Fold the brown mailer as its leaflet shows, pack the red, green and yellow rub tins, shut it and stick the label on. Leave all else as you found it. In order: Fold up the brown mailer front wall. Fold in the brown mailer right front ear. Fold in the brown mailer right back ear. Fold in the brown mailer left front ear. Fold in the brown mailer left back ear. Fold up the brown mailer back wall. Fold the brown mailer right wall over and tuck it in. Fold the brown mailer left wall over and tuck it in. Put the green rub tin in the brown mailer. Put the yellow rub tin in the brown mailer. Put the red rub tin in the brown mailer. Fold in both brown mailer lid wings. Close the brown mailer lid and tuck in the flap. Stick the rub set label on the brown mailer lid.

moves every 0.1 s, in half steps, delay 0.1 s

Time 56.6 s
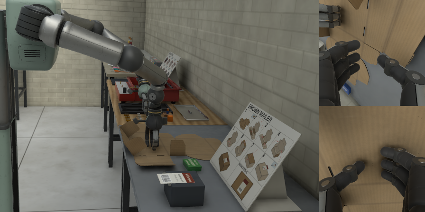C514 R500655663501600500482501598026t500479642i523523644m500523644r477523644e475550602 L493632728519581445474558577030t500520643i523472646m500472646r477472647e414536783

L589518492523476510500
L585530485508466503500
L563548475503474501500
L542556464
L521538472
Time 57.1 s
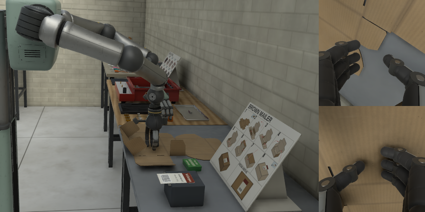C514 R500655663501600500482500598026t500479642i523523644m500523644r477523644e475550602 L513641724522589461455545577038t500529645i523472646m500472646r477472647e431539770

L506514489
hold
hold
hold
hold
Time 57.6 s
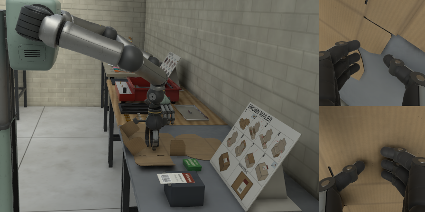C514 R500655663501600500482500598026t500479642i523523644m500523644r477523644e475550602 L515644722523589461455545577039t500529645i523472646m500472646r477472647e434542766

L503524497e508508488
L504544494e509520479
L503540486e511524478
L505524481e506516483
L504512479e507510486
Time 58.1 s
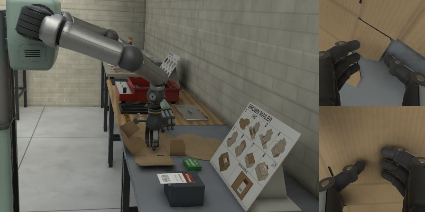C514 R500655663500600500482500598026t500479642i523523644m500523644r477523644e475550602 L515651720523589461455545577039t500529645i523472646m500472646r477472647e436546763

R493536488 L506506476e506506487
R492536490 L504504479t500502501e506504489
R493536492496498501500 L503504481t500502501e503504492
R491536495496496501500 L501504480e502504495
R490536497 L501504480
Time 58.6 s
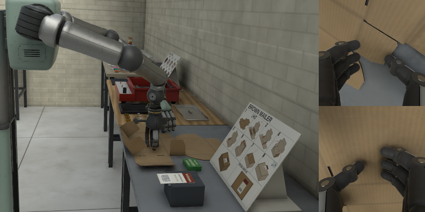C514 R500655663500600499481501598027t500478642i523522644m500522644r477522644e474550603 L516651717523590462455544577041t500531645i523472646m500472646r477472647e437546761

L501502480
R490536496498498501500 L500502483496500500500t500496500
L500500483t500494500
L498496486t500493500
L496490491487500494500t500491499
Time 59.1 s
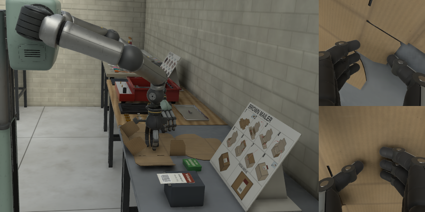C514 R500655663500600498480502598027t500477643i523521644m500521644r477521644e474550604 L517650717524590462455544577045t500536646i523472646m500472646r477472647e438546761

L494482496476500488500t500489499
R491536493 L494470496473500487500t500488498
L499462492476500488500t500487498
R492536490 L503460481480500489500t500487498
L506460472483500490500t500487498
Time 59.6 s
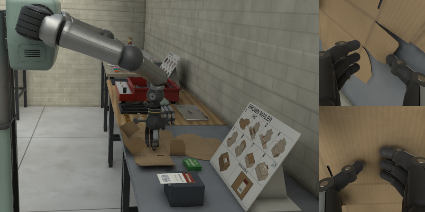C514 R500655663501600498480502598027t500476643i523521644m500521644r477520644e474550604 L515644718531580448459560569043t500533646i523472646m500472646r477472647e430547769

R491536489500500500500 L508462462485502491500t500487498
R493536488 L508470462490502496500
R492536486499500503500 L505488491503500503500t500491498
R493536483498502501500 L498508533520500511500t500502500
L495532547529500519500t500507501e533476476
